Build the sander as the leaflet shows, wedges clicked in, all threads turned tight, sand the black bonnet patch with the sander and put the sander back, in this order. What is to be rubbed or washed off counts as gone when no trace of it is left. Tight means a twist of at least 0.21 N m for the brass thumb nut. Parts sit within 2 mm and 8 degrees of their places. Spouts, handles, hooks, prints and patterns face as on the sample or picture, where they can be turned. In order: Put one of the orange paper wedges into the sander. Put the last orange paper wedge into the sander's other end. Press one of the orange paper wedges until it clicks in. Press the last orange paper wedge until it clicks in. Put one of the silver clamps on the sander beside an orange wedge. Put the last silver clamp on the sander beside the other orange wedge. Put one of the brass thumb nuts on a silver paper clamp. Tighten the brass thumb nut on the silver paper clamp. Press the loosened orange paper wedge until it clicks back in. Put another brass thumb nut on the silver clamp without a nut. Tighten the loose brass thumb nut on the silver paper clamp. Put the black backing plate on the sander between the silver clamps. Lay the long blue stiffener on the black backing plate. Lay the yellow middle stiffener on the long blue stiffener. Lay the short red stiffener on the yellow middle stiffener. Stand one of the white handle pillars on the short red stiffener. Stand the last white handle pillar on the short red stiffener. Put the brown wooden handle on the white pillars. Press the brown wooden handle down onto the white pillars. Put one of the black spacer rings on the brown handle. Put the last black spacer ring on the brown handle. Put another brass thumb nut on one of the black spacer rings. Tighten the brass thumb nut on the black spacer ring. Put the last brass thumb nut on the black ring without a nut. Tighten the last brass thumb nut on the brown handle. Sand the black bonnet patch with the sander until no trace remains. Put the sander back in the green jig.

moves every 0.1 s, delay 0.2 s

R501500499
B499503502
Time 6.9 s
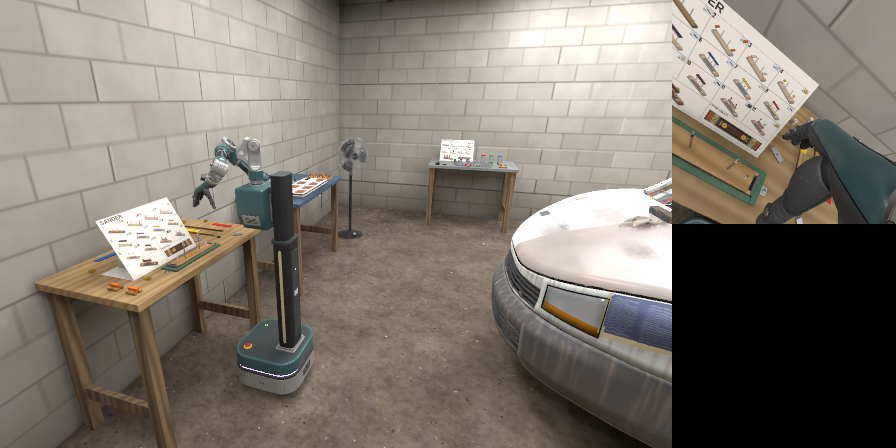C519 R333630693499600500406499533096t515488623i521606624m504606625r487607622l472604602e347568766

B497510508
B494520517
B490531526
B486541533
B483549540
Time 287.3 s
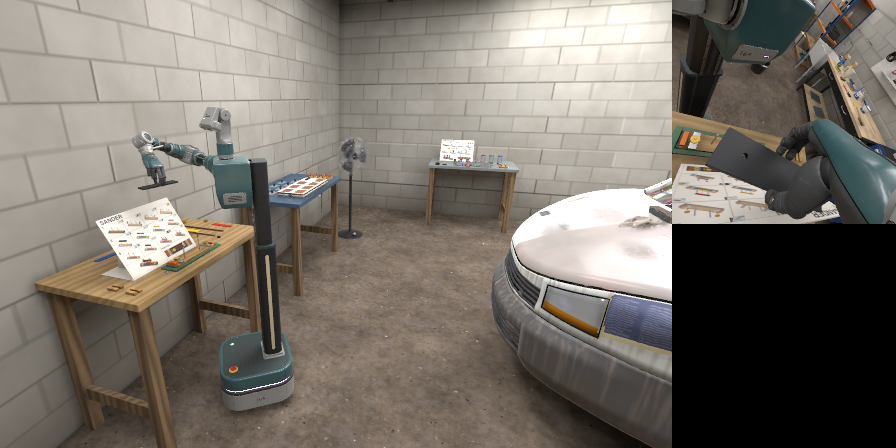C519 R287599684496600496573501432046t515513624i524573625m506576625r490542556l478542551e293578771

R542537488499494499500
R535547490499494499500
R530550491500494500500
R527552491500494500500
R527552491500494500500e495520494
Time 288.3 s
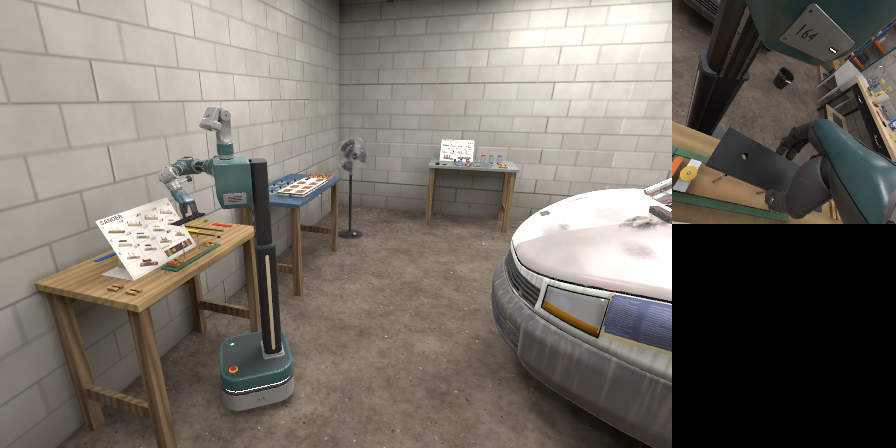C519 R321642674497600495586500449046t515513624i524573625m506576625r490542556l478542551e289592766

R508526497
R503514499
R502505500
hold
hold
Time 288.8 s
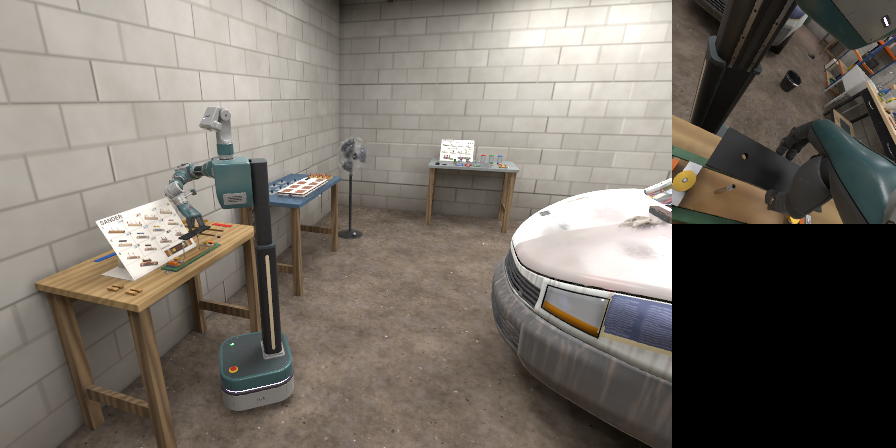C519 R326657673498600495589500453046t515513624i524573625m506576625r490542556l478542551e288602762

hold
R496502499500499501500
R490504499500498501500
R487506499500497500500
R487506499501497500500
R490506499
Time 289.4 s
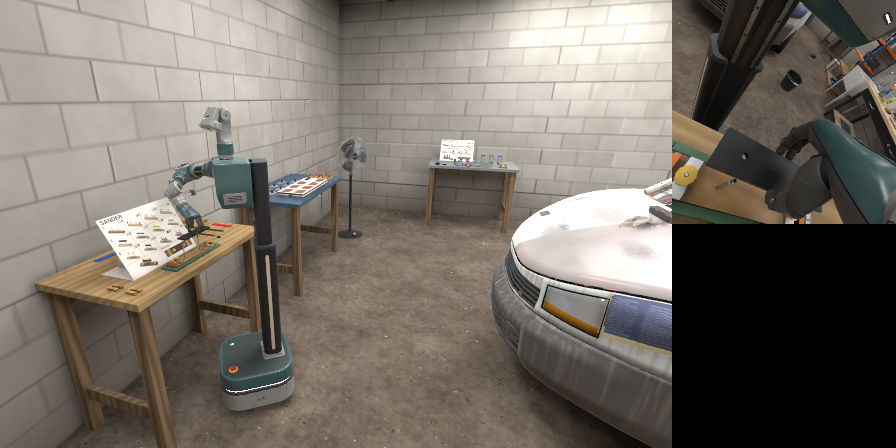C519 R324657673497600495589500454046t515513624i524573625m506576625r490542556l478542551e288602762

R493505498500498501500
R497506499500499501500
R500506499
R501506500
R501506500
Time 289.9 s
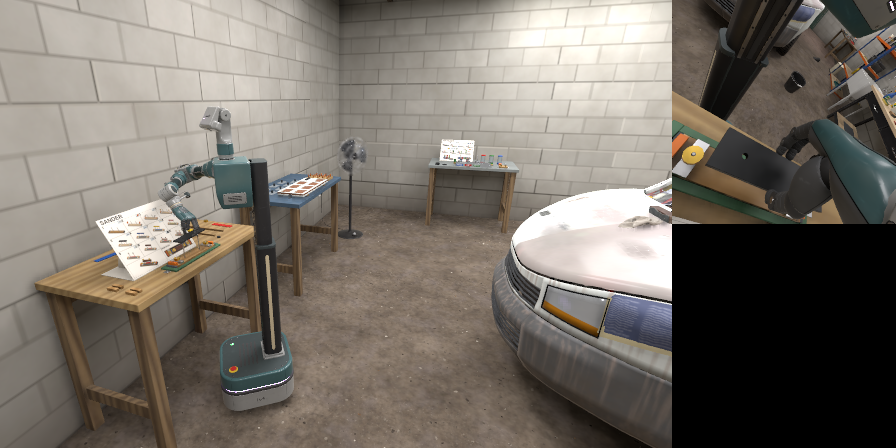C519 R319660672497600495591501458046t515513624i524573625m506576625r490542556l478542551e288603761

hold
hold
hold
hold
hold
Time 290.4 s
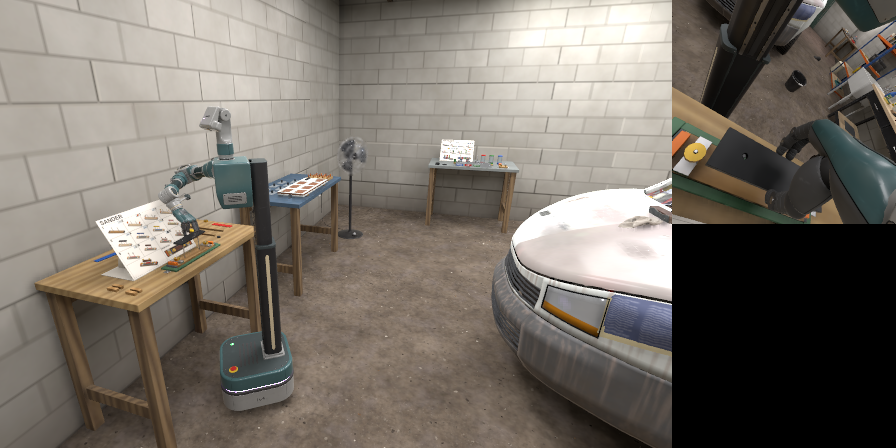C519 R319663673497600496591501458046t515513624i524573625m506575625r490542556l478542551e288604761

R502500499t500511499i498494499m501496500r500501500
hold
hold
R502511499
R501522499
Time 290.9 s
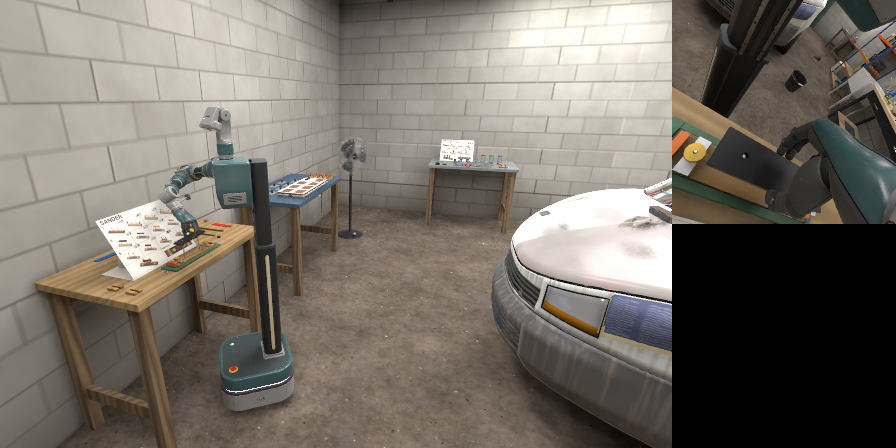C519 R319663673497600496591501458046t515513624i523573625m507575625r490543556l478542551e288604761

R501531499
R501534499e502512498
R501535499
R501532498
R501523498
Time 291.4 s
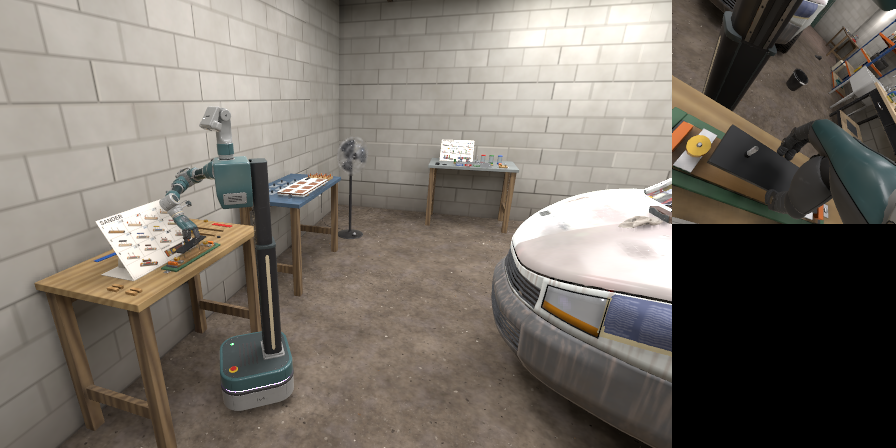C519 R319674673497600496591501458046t515513624i523573625m507575625r490543556l478542551e289609760

R501515499
R501507499
hold
hold
Rt500506500i500497500m500498500
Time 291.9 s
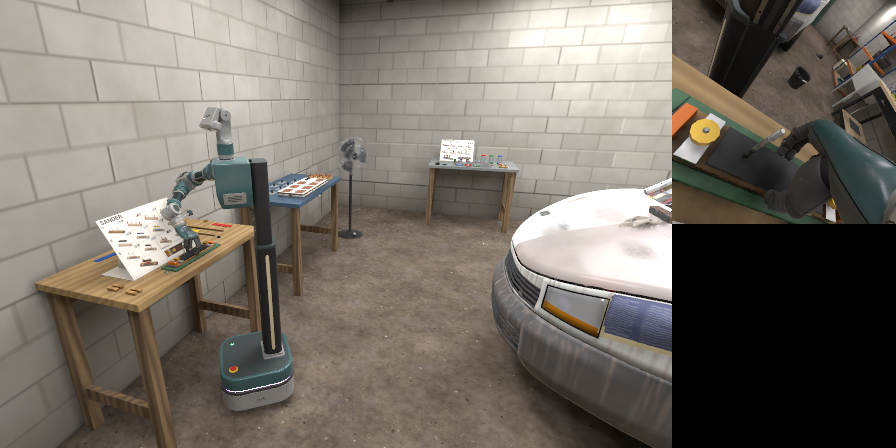C519 R319684673497600496591501458046t515513624i523573625m507575625r490543556l478542551e290614759

Rt500501500i500500501m500500501
Rt500499500i500501500m500501500
Rt500499500i500502500m500502500
Rt500498500i500502500m500502500
Rt500497500i500503500m500503500
Rt500495500i500509500m500508500r500498503l500499503
Rt500498500m499507500r500497504
Rr500498506l501498506
Rt500501500i501502500l500499504
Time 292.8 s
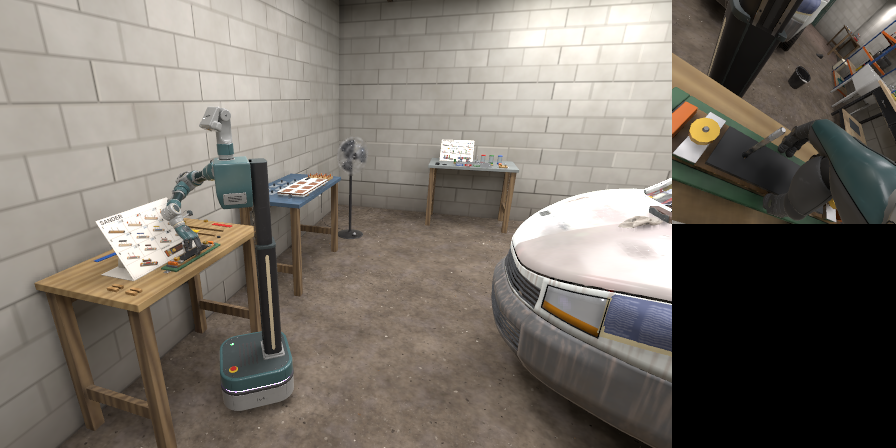C519 R319685672497600496591501458059t515508624i523581626m507582626r490542558l478541552e290614759

Rt500501500l500500503
Rr500500502l500500502
R501494499r500500502
R501484499r500500502
R501470499r500500502l501500501
R502457500
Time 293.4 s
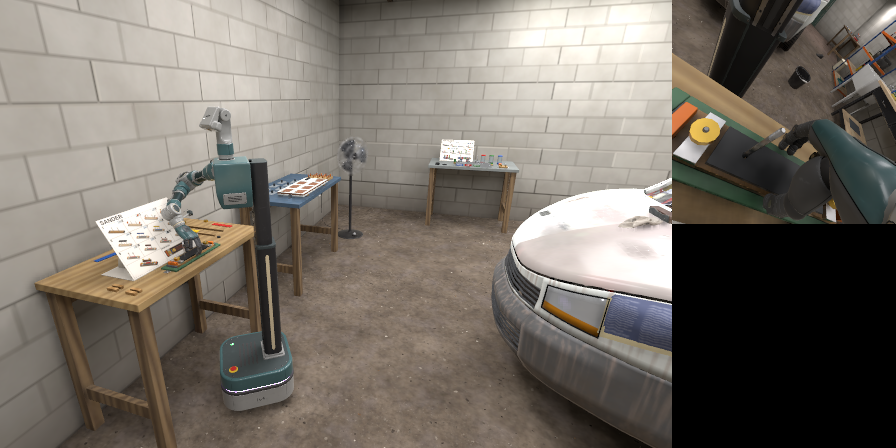C519 R319684673497600496591501458061t515508624i524584626m506585626r490540564l478539558e289613759

R502451500e497477507
R502450500l500500501e496474505
R501457499
R501468499
R502481500
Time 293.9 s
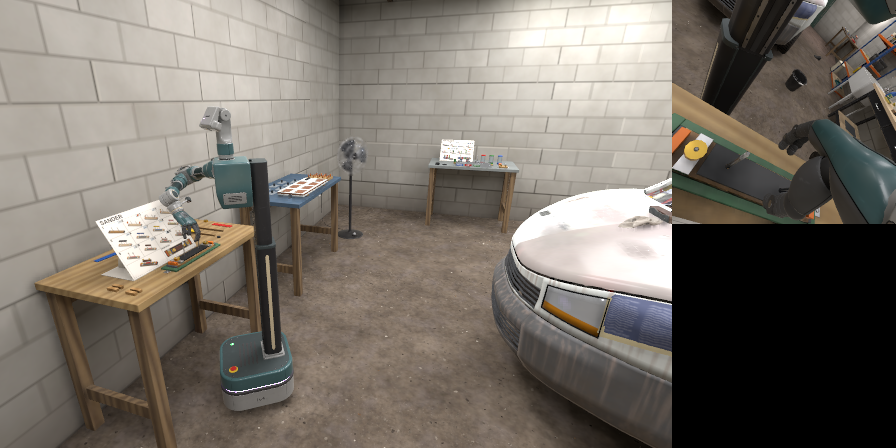C519 R319664673496600495591501458061t515508624i524584626m506585626r490540566l479539559e288604761

R502491500
hold
hold
hold
R501500499
hold
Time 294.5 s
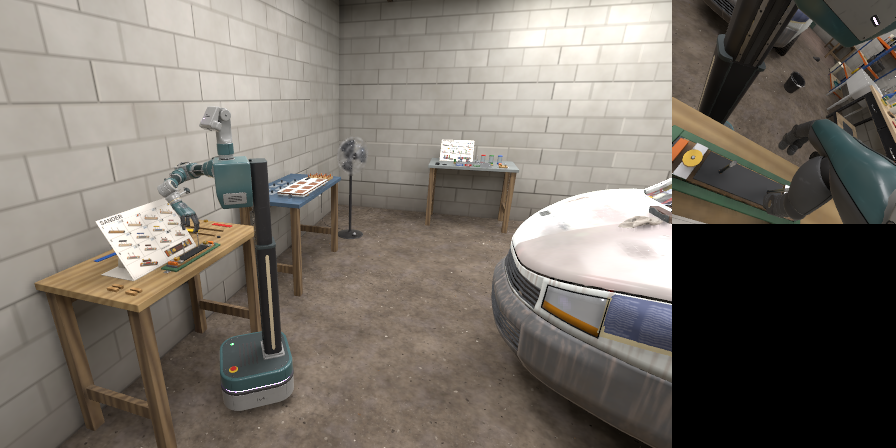C519 R319655673497600496591501458061t515508624i524584626m506585626r490540566l479539560e287600761

B507500501
B519500504
B533499507
B540499509
B539499508
B529500506
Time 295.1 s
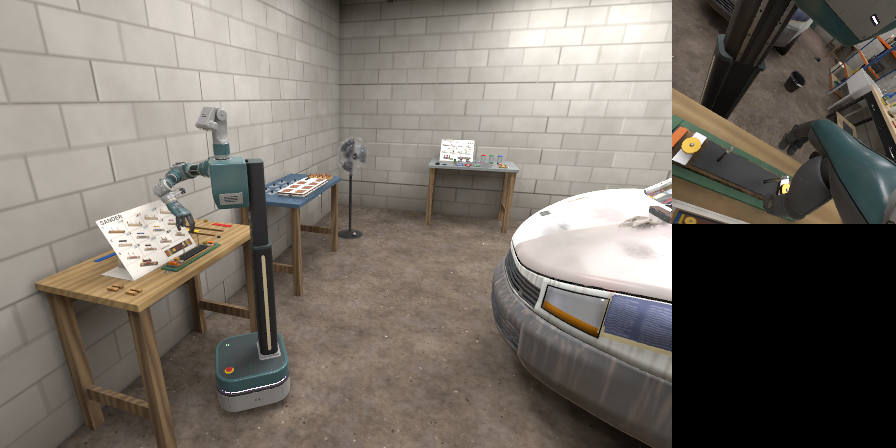C519 R312654670496600496591502459061t515508624i524584626m506585626r490540566l479539560e281600759

B515500503
hold
hold
hold
hold
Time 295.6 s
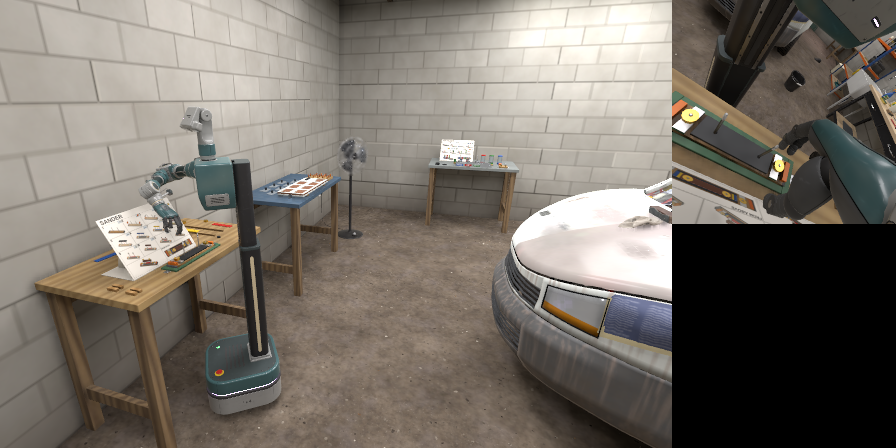C519 R302654666497600496592501460061t515508624i524584626m506585626r490540566l479539560e267600753

hold
hold
hold
hold
Ri500501500
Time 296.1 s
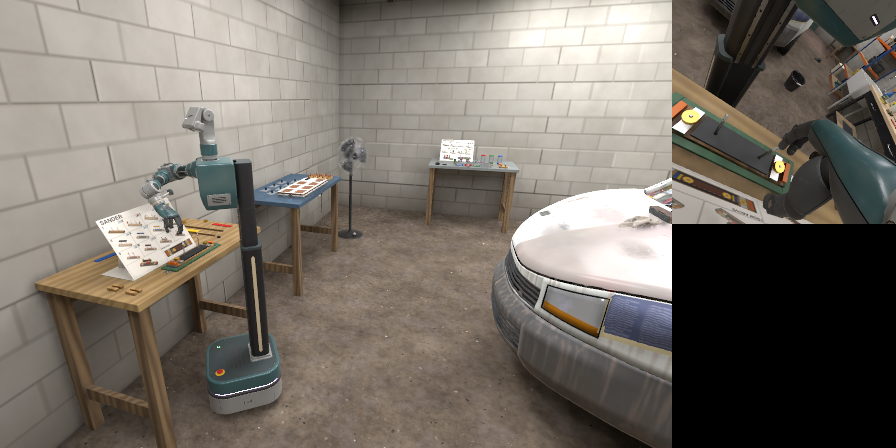C519 R302655666497600496592501460061t515508624i524584626m506585626r490540566l479539560e268600754

R501500499t500497500i498505500m499491496
Rt500489500i495513500m498476485
Rt500483500i494517499m499462464
Rt500483499i494514498m501471458
Ri496507498m501486471
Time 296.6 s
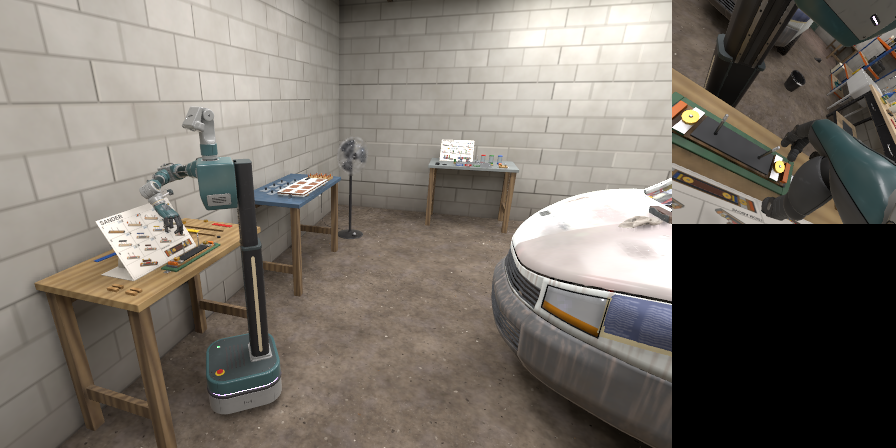C519 R302655666497600496592501460064t515501625i520595626m505565615r490540566l479539560e268600754

hold
Rm500499494
Rm500500496
R499497499500502500500t500509501i499496501
R494490498500506500500t500514501i499490501
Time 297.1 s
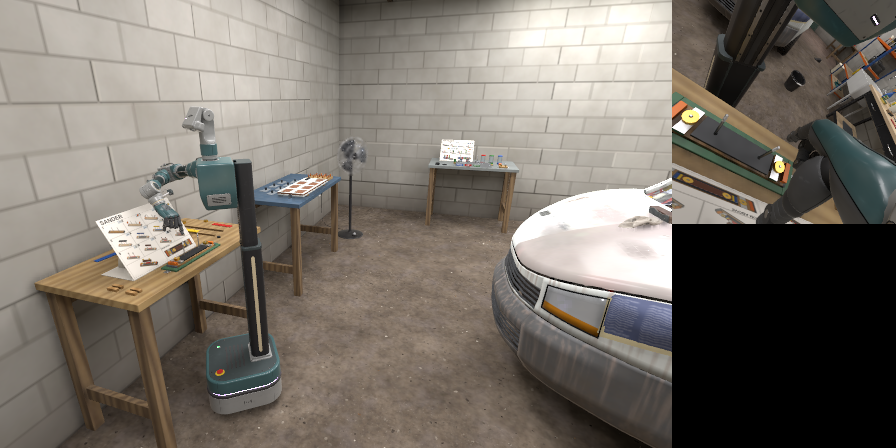C519 R302655666497600496592501460071t515488623i515605624m506543576r490540566l479539560e268600754

R489483496500511500500t500514499i500489501
R486478495500515500500t500511494i500487495
R484476495499518499500t500512487i500488489
R481473494499519499500t501511485i501487483
R480471494499520499500t501510489i501490488
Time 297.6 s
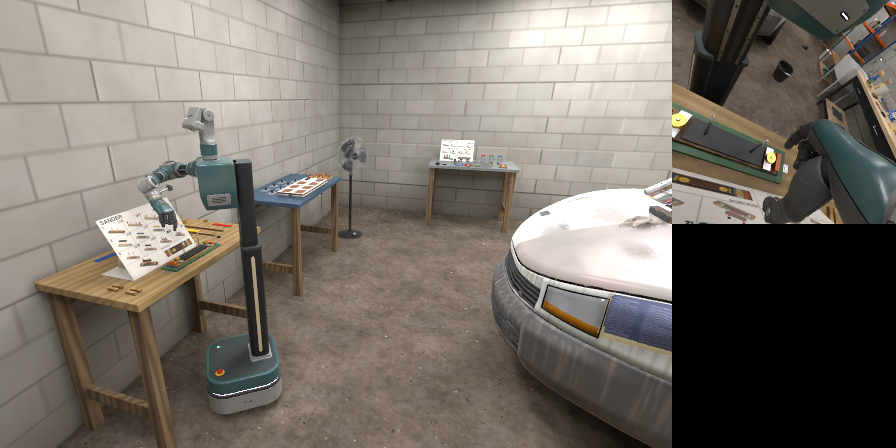C519 R297648664497600496584501446044t515507620i515588622m506543575r490540566l479539560e269597756

R480470493500520499500t500503497i500499499m500500499l500500499
R479470494500521499500t500498500i500501499l500499500
R479470494500521500500t500501499i500498498e505483508
R480470494499521500500t500504498i500499499
R480470494499521500500t500500499i500501499
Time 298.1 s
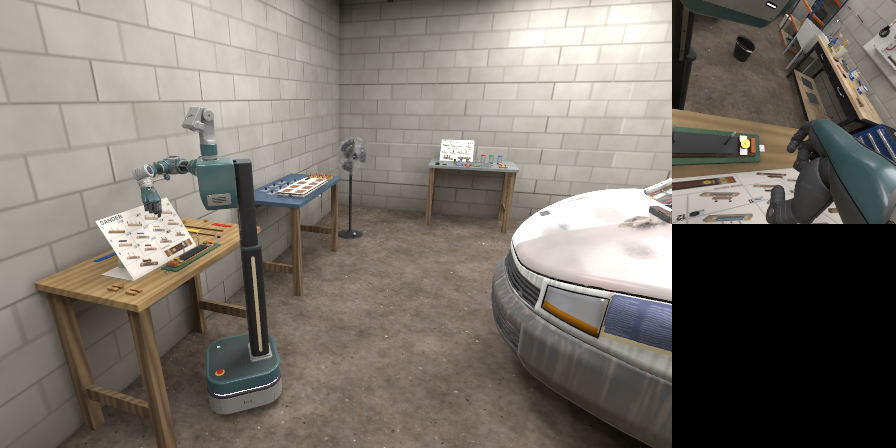C519 R286633662497600496560498420030t516516609i516578609m506543574r490540566l479539560e272591761

R480470493499521499500t500501499i500498499l500501500
R479471494500520499500
R480471494500520499500
R480471494500520499500
R480471493500521499500
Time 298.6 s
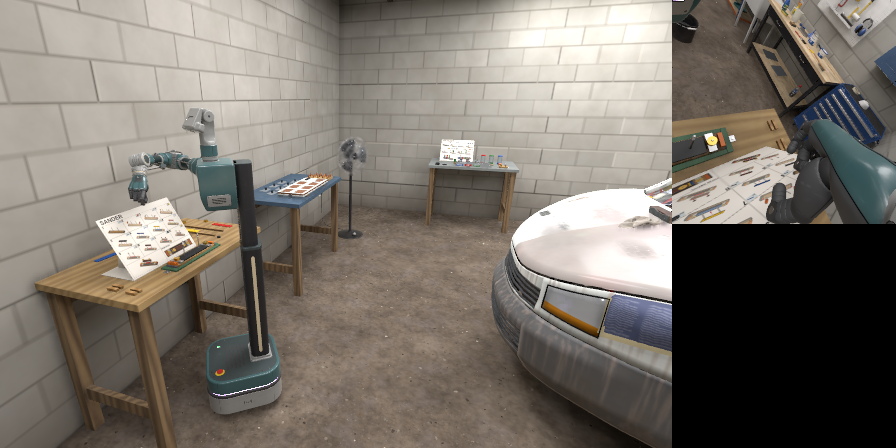C519 R275618659497600496528497404026t516519606i516575608m506543574r490540566l478539560e273584764

R480473493500521499500
R479476493500521500500e499484497
R480480494500521500500
R480482494500521499500
R480486494500520499500
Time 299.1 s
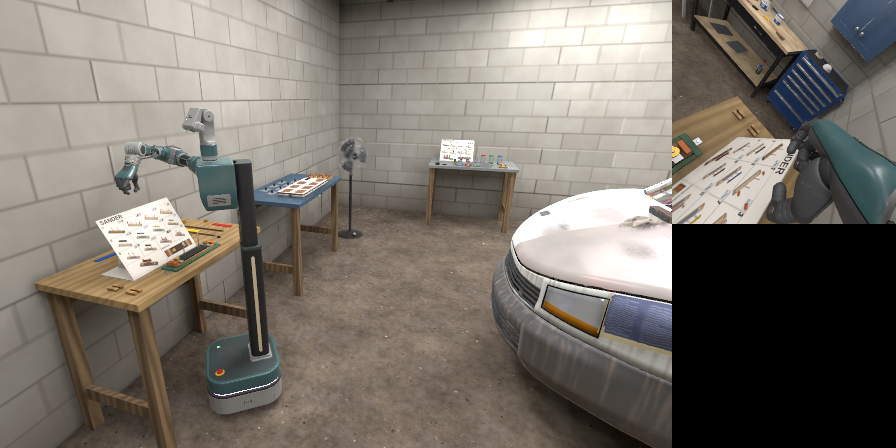C519 R264605656497600496492496400025t516519606i516575608m506543574r490540566l478539560e273577762

R479488493501520500500
R480490493501521500500
R480492493500521500500
R480495494500521499500
R480498494500521499500
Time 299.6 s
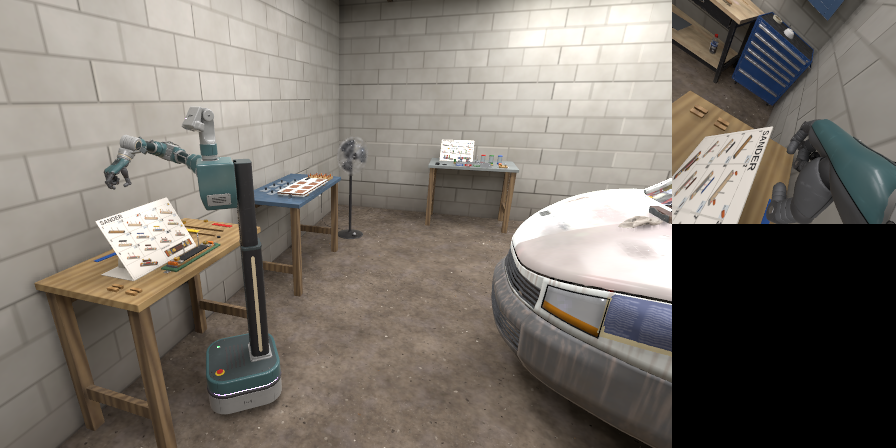C519 R253598654498600497457497410025t516519606i516575608m506543574r490540566l478539560e271571757

R480499494500521500500e496490489
R480501494500520500500
R480502494501520500500
R480503494501521500500
R480503493501521500500
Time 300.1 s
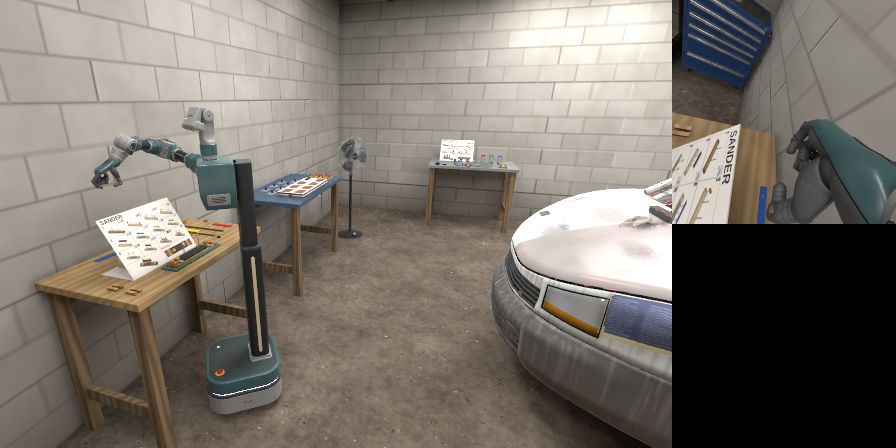C519 R242598651499600497428497430025t516519606i516575608m506543574r490540566l478539560e268566752

R483502494500518500500
R491501496500510500500
hold
hold
R502500500
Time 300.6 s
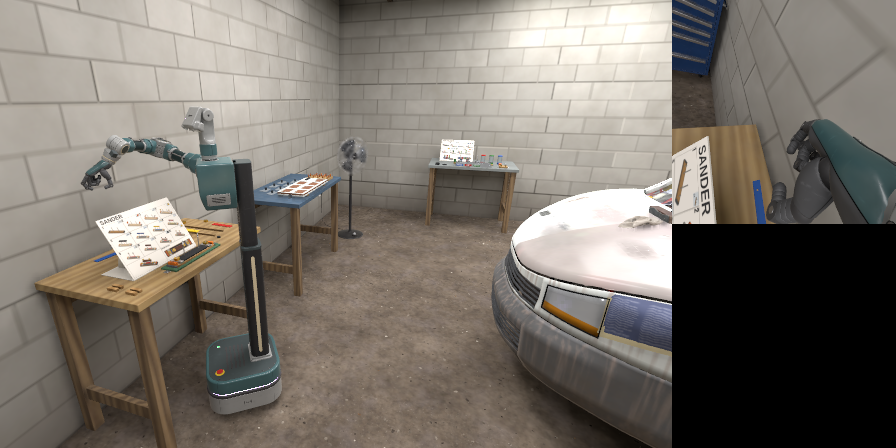C519 R234599649499600498412498452025t516519606i516575608m506543574r490540566l478539560e265564744

R501500499500501500500
R495501497500507500500
R487502495500514500500
R481503494501519500500
R479504493501521499500e494493478
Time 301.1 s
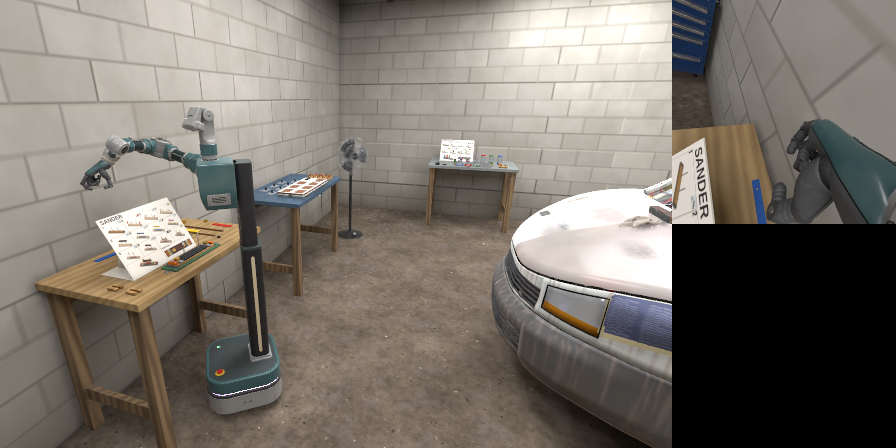C519 R232599649499600498409498458025t516519606i516575608m506543574r490540566l478539560e265564743

R479504494500521499500
R480503494500521500500
R481505497501521500500
R481509500501520500500
R484519512501518500500
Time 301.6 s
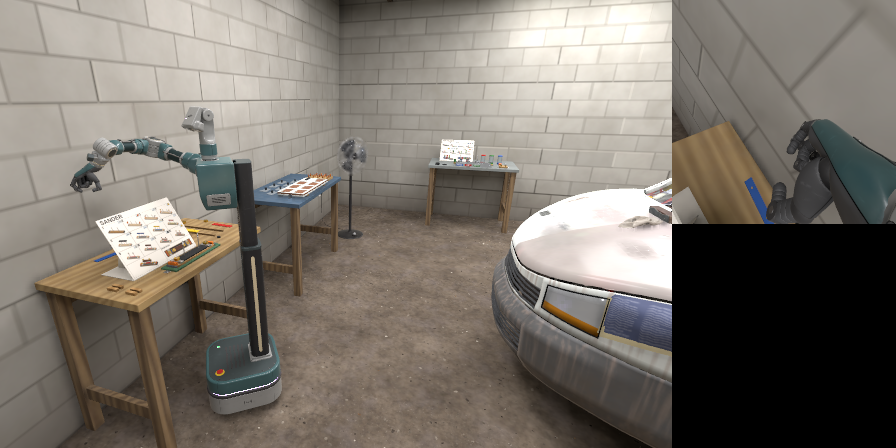C519 R221601646500600499400500492025t516519606i516575608m506543574r490540566l478539560e262561732

R489529526501515500500
R496536538500510500500e502516526
R500540543500506500500e506517536
R503540543500504500500
R504541542501503500500
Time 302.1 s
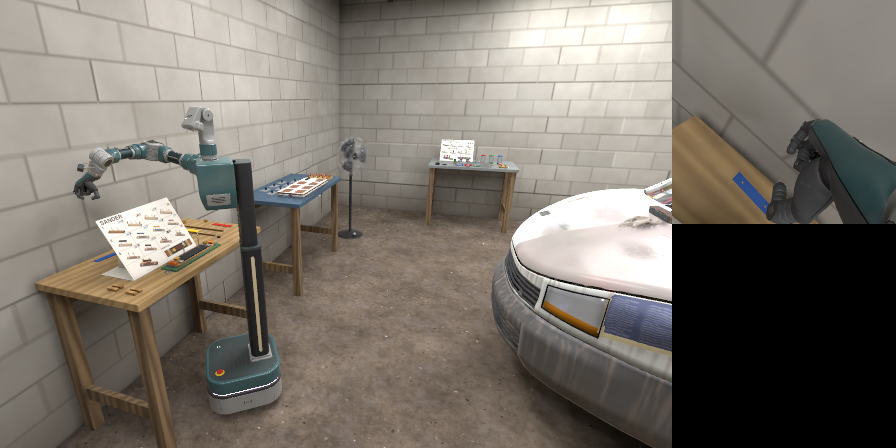C519 R215614657500600499402500518025t516519606i516575608m506543574r490540566l478539560e260566732

R503542539501502500500
R502546535500502500500
R500549526e507522519
R499552516e503519509
R498551510
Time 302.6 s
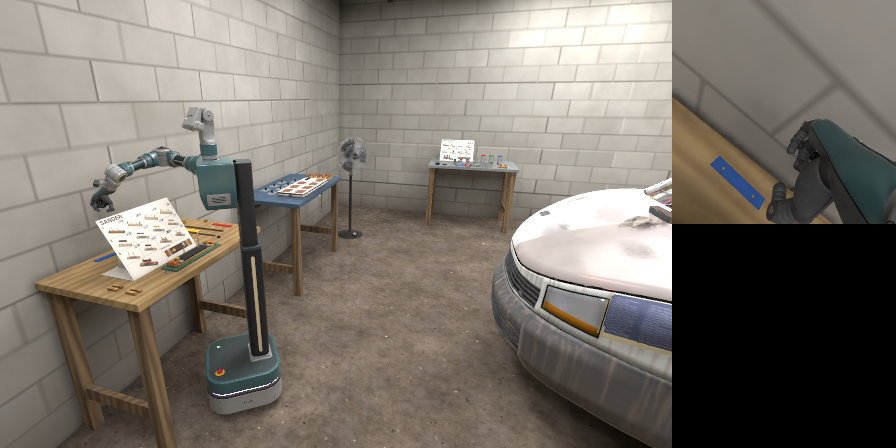C519 R215636677500600500402500522025t516519606i516575608m506543574r490540566l478539560e265576750

R498549508
R498545508
R499542508
R499539507e499516497
R499537506500501501500e499514497
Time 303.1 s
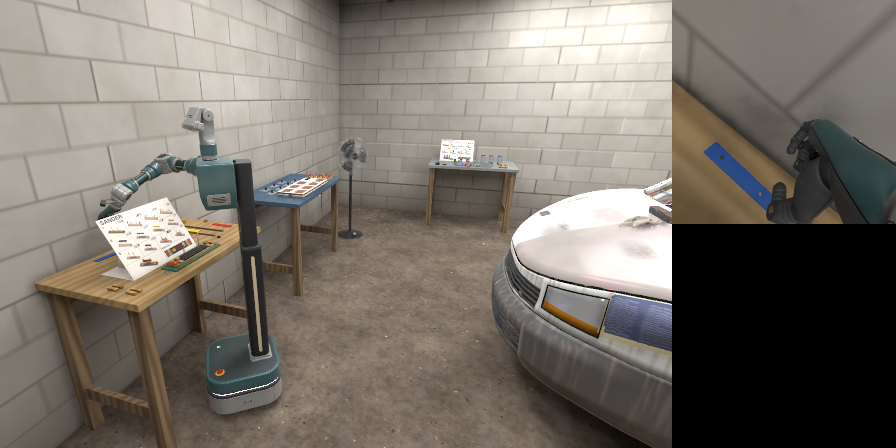C519 R214661683501600500402501522025t516519606i516575608m506543574r490540566l478539560e266586752

R499536504e498516494
R500536502500502500500e497518491
R500529491500506500500e493517482
R501520479500511500500e488515470
R502511473500512501500
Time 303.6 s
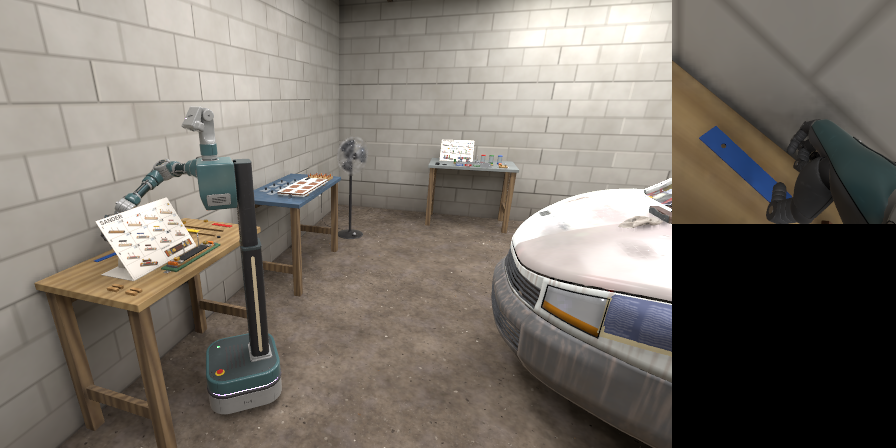C519 R213680685500600500403500524025t516519606i516575608m506543574r490540566l478539560e265595750

R502506477501511501500
R502502487501507500500
R501500494
hold
hold
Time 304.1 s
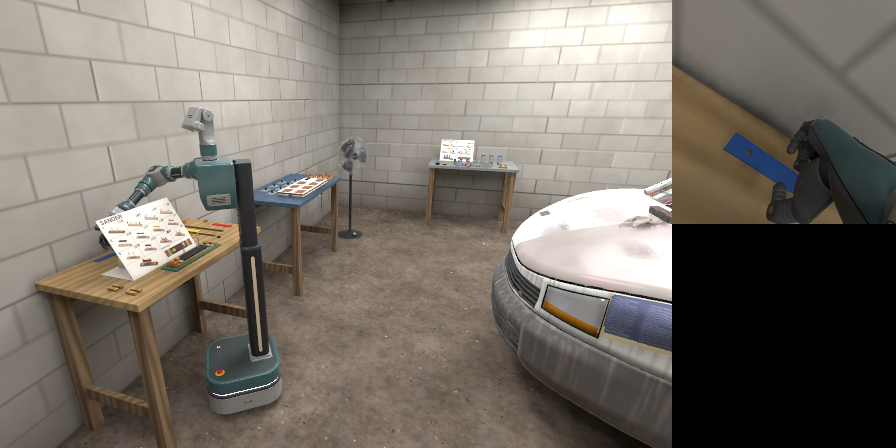C519 R213685675500600500408500540025t516519606i516575608m506543574r490540566l478539560e260600737

hold
R499504501
R498509504499499501500
R498512504
R499511503
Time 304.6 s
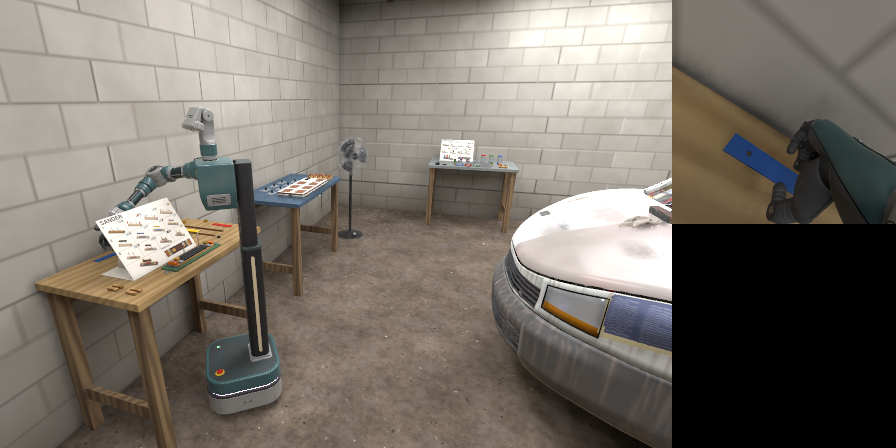C519 R212686676500600500408500540025t516519606i516575608m506543574r490540566l478539560e260600737

R500510500
R501509499
R502509499
R502508499
R501505500
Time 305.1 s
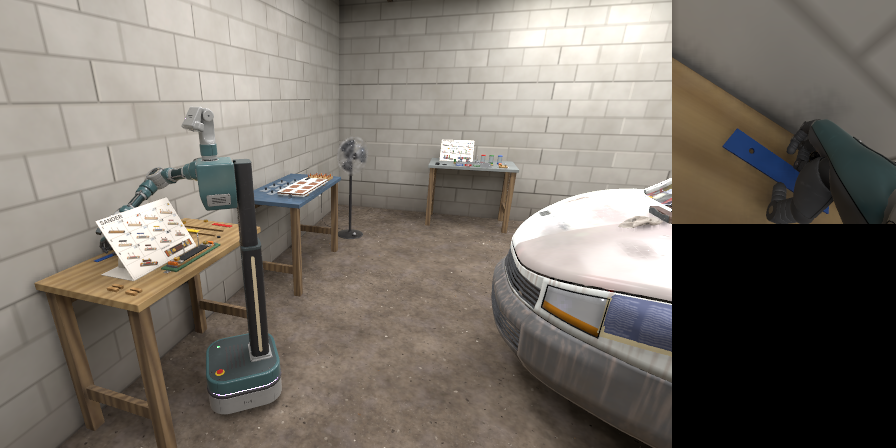C519 R211691677500600500408500539025t516519606i516575608m506543574r490540566l478539560e261604737

hold
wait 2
Rt501504500i501496501
R502500499
R502500499i501495500
Rt500502500i500495500
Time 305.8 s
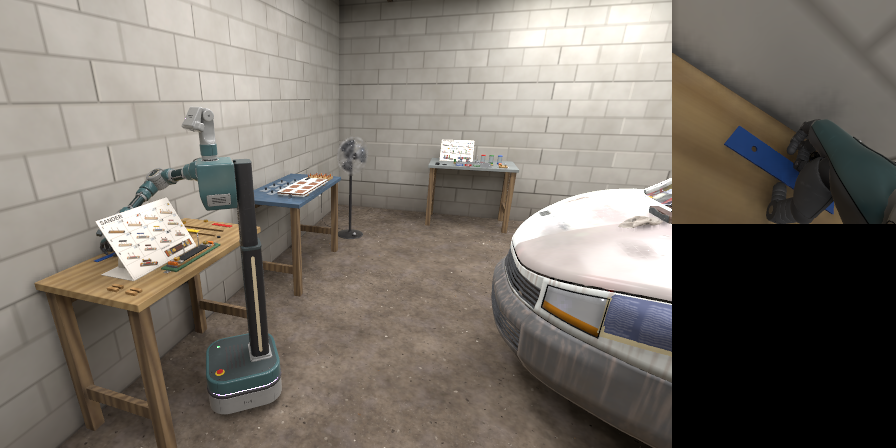C519 R211693677499600499408500539024t516520606i517574607m506543574r490540566l478539560e261605736

Ri500495500
Rt500503500i500496500
Rt501503500i501496501
Rt501501500i500500501
Rt500501499i500498499l501500499
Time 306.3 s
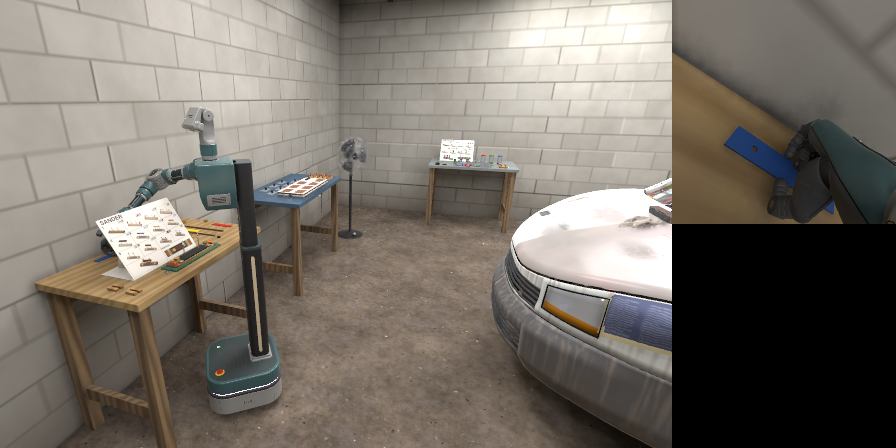C519 R211693677499600499408500539015t517525607i517566607m506543574r490540566l478539560e261605736

Rt500503498i500497498m500500498r500500497l501500498
Rm501500497l501500497
Rt500504499i501495499m501500497r500500497
Ri501494498m500500497r500500497l500500498
Rt500504499i501493498m500500497r500500497l500500498
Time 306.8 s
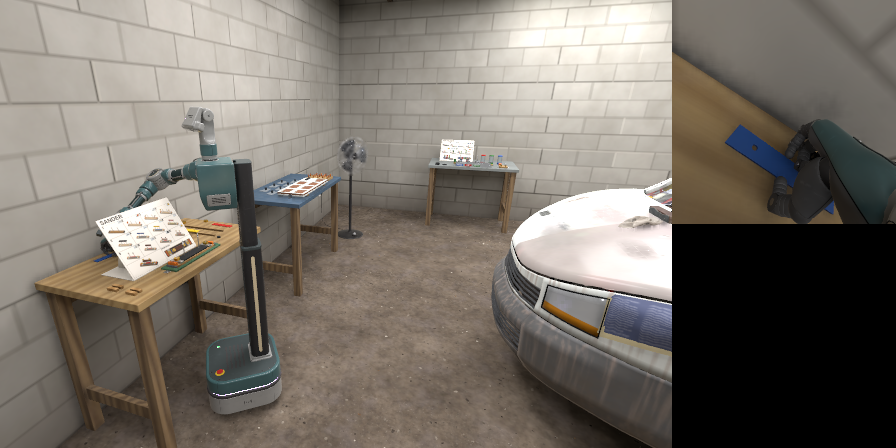C519 R211693677499600499408500539014t517526606i517567607m506543571r490540563l479539557e261605736

Rt500505498i501492497m500500497r500500497l500500498
R501498500m500500497r500500497l500501498
R501488500e499491502
R501477502500499500500m500500497r500501498l500501498
R502472511500494500500
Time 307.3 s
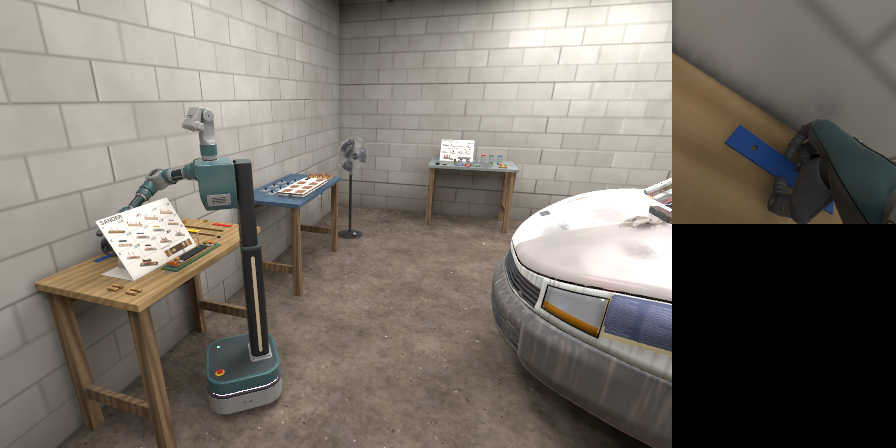C519 R212693677500600500408500539014t517526607i517566608m506543567r490540559l479540554e261605736

R504476521500488500500
R503476524500487500500m500501498r499501499l500501498
R504472517500489500500
R504467505500493500500e507481518
R504463496t499506497m500501500r500501499e503481509
